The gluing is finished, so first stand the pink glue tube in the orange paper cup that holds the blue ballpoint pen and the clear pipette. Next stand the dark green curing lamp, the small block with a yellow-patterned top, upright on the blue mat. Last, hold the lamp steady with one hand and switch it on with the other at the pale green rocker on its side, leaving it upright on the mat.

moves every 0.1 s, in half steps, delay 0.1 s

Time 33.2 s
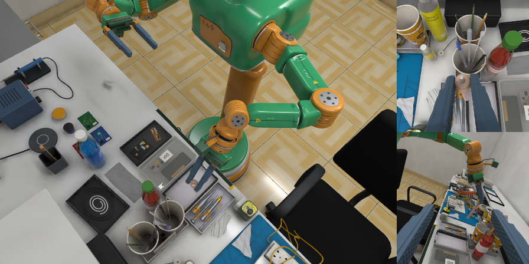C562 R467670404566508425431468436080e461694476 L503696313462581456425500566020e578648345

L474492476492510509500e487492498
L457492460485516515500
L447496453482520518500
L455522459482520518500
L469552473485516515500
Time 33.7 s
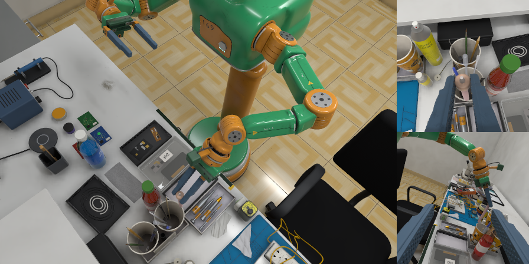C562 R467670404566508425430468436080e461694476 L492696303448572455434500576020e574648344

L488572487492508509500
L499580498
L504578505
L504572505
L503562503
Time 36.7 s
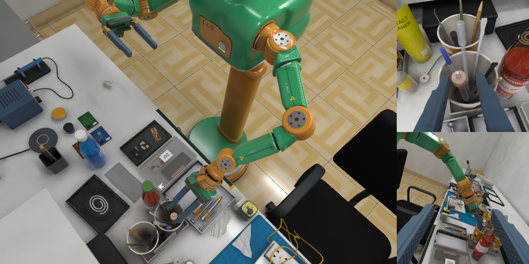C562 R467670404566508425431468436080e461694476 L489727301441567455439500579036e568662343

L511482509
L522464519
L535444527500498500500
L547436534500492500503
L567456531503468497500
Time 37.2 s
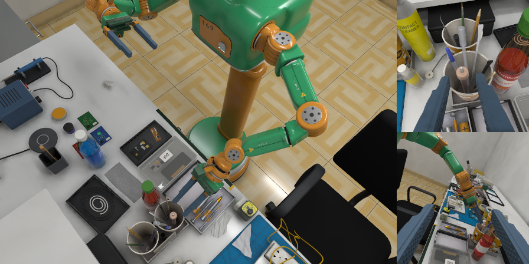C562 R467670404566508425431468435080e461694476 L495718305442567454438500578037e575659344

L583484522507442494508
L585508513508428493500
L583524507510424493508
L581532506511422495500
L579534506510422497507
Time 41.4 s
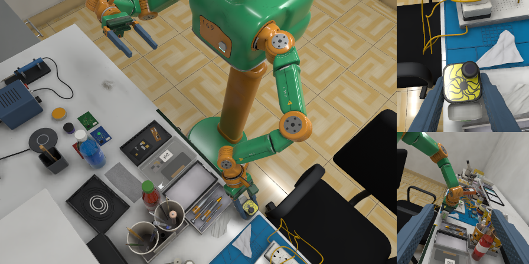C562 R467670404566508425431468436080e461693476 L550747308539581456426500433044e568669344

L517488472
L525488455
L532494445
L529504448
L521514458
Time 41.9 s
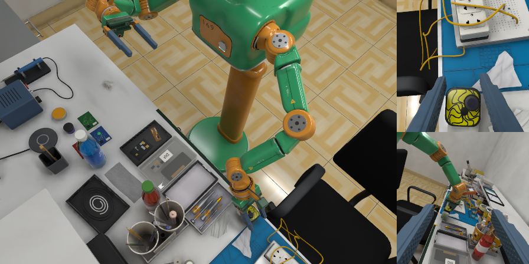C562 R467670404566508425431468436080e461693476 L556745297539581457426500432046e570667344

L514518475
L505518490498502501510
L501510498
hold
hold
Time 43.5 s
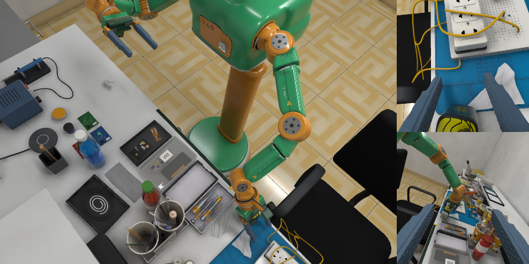C562 R467670404566508425431468436080e461693476 L558749292539581457426500433057e568670345

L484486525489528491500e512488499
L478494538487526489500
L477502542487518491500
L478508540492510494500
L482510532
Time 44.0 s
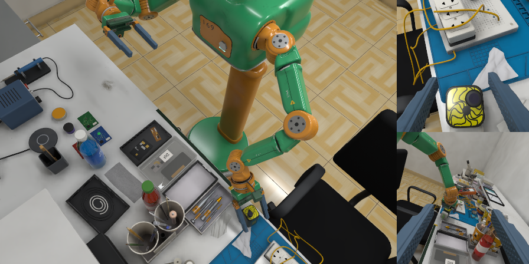C562 R467670404566508425431468435080e461693476 L553747299533573440413500451069e571668345

L490510524499502498500
L495506512
hold
hold
L501500502501500502466
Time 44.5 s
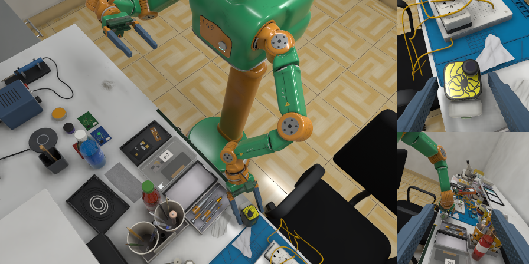C562 R467670404566508425431468436080e461693476 L550749304533571438412500453069e568671345

hold
hold
hold
L502498501
L504490501507500504500
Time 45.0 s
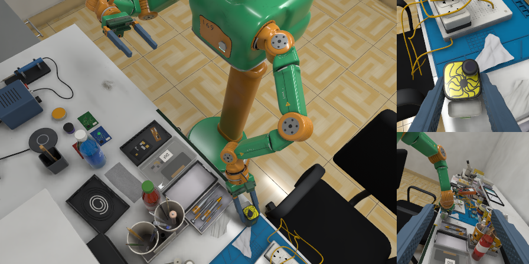C562 R467670404566508425431468436080e461693476 L550749304533571438411500453044e569670345

L504480499515500508500
L501480498518500511500
L501486498517500510500
L501490498510500505500
hold
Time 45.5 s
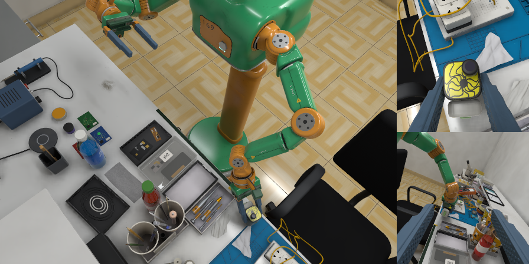C562 R467670404566508425431468435080e461693476 L551745303527581448412500453044e575666345

hold
hold
L511496488500488500500
L523494471500478500500
L528502461500474500500
L528514459498474501500
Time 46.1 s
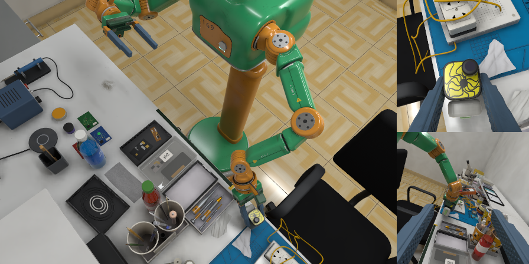C562 R467670404566508425431468436080e461693476 L553745301530582452415500448044e574665345

L519520472498484501500
L509520489498494501514
L504512499
hold
hold
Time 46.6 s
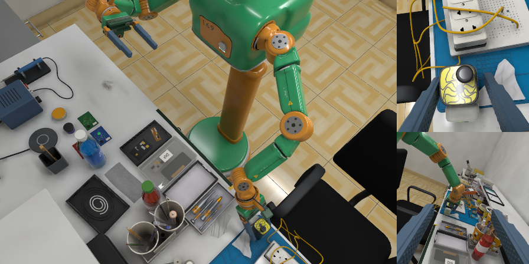C562 R467670404566508425431468436080e461693476 L558749293537582457424500435058e569669344

hold
hold
hold
R515514494505502503500
R532532480514506504500
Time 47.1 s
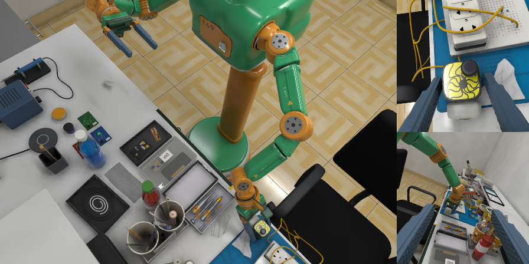C562 R467670404566508425431468436080e461693476 L558749293537582457424500435058e569669344

R547552468526508509500
R557566461535510515500 L501498502500500500477
R562574457540512517500
R566578456543512519500
R565580458542514517500e491504455 L501500502
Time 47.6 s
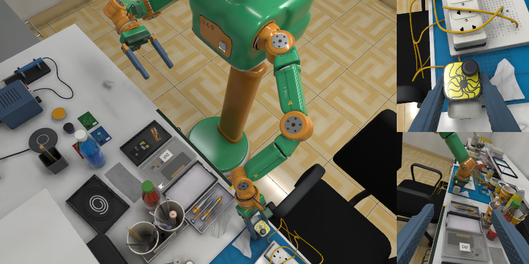C562 R478683395559530425428477434080e463695476 L558749293537582457424500435043e569669344

R563580459537516514500 L499498502
R562578457530516510500 L493486510
R561576457522514504500 L481472522500502500500
R559576460514514498500 L462466542500506500500
R559576458505514494500 L444470560500510500500
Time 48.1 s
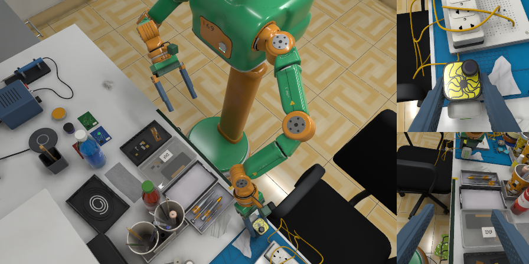C562 R495705382544561434422490439080e465699462 L556747294536582456423500436044e570667344

R558576454495514489500 L431476570499510498500e471492494
R555574453487514485500 L428484575502510499500
R552572450480512483500 L426490576502510499500
R552568450476508482500 L429494572502510499500
R545560454479506483500 L436496566502508499500
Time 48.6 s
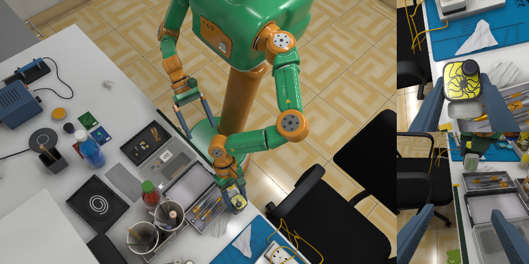C562 R511726368542556428414497449080e482708460 L540741311532582452418499443044e564666343

R534548461482506487500 L444496560502506499500
R524536468488504493500 L457498546502506499500
R516526477495502497500 L470498532
R509514489 L485498519
hold
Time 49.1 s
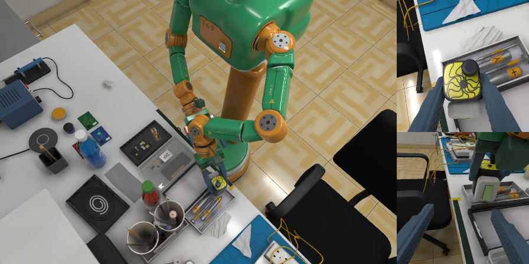C562 R521741355544538418412500452080e488708454 L524740327529582451414501449044e552669345

R499502502
hold
hold
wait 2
R501498504
R502498506
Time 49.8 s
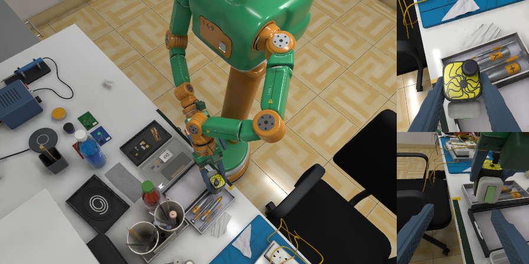C562 R521741355544538418412500453080e488708453 L523740327529582451414501449044e551669345

hold
hold
hold
hold
Re491496496
Re482494495
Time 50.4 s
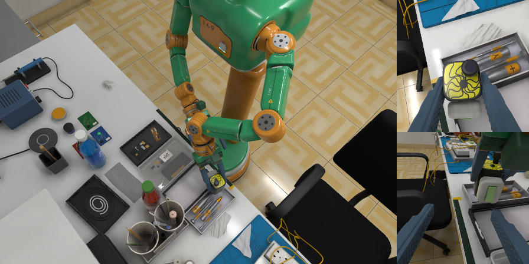C562 R521741355544538418412500453080e488708453 L523740327529582451414501449044e551669345

R503504495
R508512483
R513514473
R513514471
R512512476
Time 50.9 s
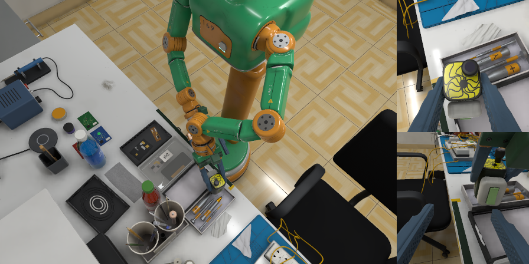C562 R523744350544538418412500453080e486707448 L523740327529582451414501449044e551669345

R510508483
R507504488
R506502492
R508502493
R507502494
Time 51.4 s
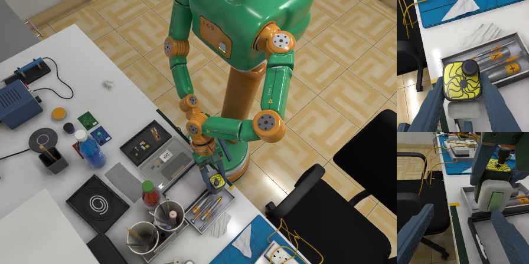C562 R525746345544538418412500453080e489704441 L523740327529582451414501449044e551669345

R499498504
R491492519
R481486537
R475480549
R473476551
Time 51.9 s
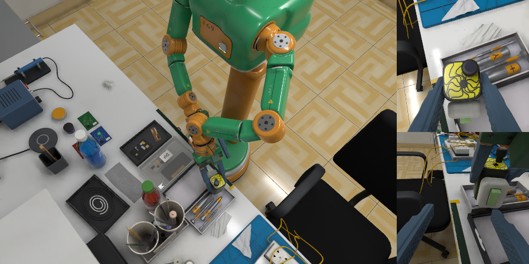C562 R522744350543538418412500453080e486705444 L523740327529582451414501449044e551669345

R476476547
R481480537
R486484529
R493490519
hold
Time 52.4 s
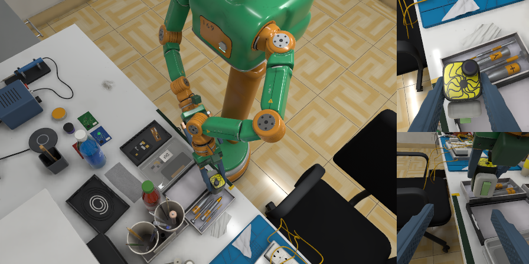C562 R517740360543538418412500453080e482708457 L523740327529582451414501449044e551669345

hold
L516498489498498501500
L531498472498496501500
L546496458500492500500
L557496446500490500500
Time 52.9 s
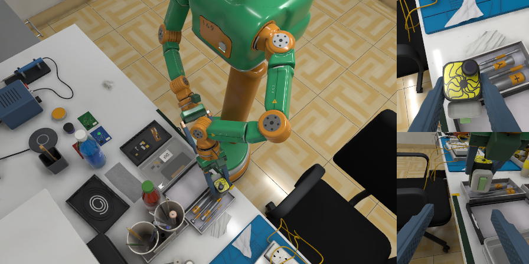C562 R517739360544538418412500453080e482707458 L528740323530582452415500447044e555668344

L564498440498490501500
L567500437498492501500
L565502437498492499500
L564504440498492499500
L559510445496492501500
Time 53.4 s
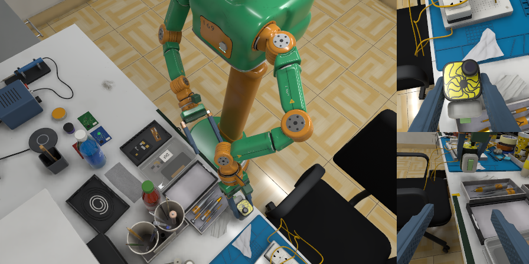C562 R517739360544538418412500453080e482707458 L546741305534583455420501440044e568666344

L555514451496494501500e511500501
L543520461498496499500
L529522471498496499500
L516522485
L507520496498500501524
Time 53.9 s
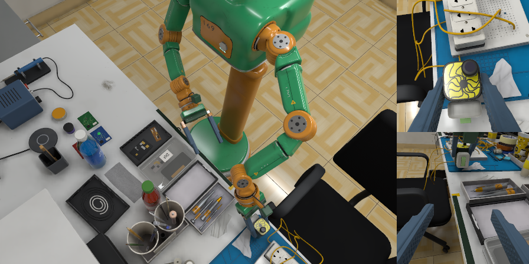C562 R517739360544538418412500453080e482707458 L557747293537582456424500435044e570667344

L502510501
hold
hold
L499500502
hold
hold
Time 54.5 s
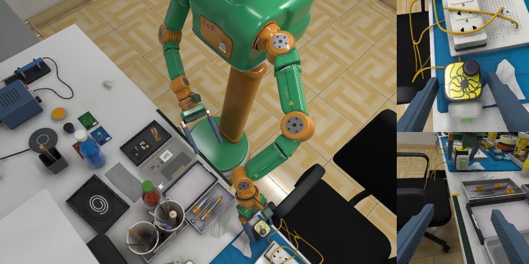C562 R517739360544538418412500453080e482707458 L558749293537582456423500436068e569669344

hold
L497478505
L494454508
L492432515
L489418520499500498500
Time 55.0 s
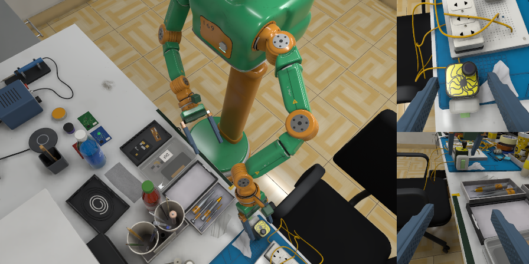C562 R517739360544538418412500453080e482707458 L557743294536582456423499436068e571666344

L485418521497500497500
L485426521
L489444518499498496500
L491462513
L496480507
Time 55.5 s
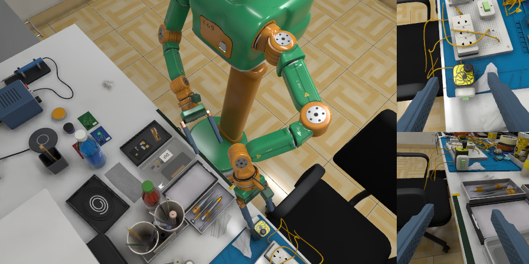C562 R517739360544538418412500453080e482707458 L553724298538581454423499436068e576660345

L500492506499500498500
hold
hold
hold
hold
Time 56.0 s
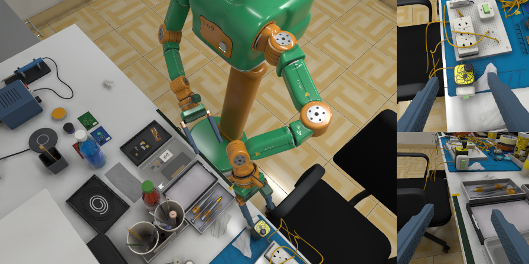C562 R517739360544538418412500453080e482707458 L553722299538580454423500436068e576659345

hold
hold
hold
hold
hold
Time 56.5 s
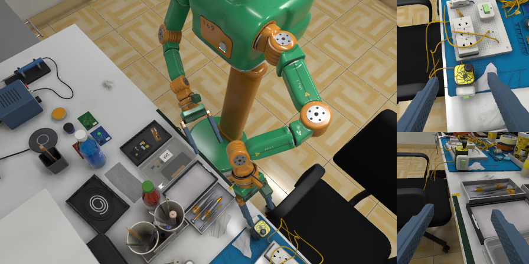C562 R517739360544538418412500453080e482707458 L553722299538580454423500436068e576659345

done
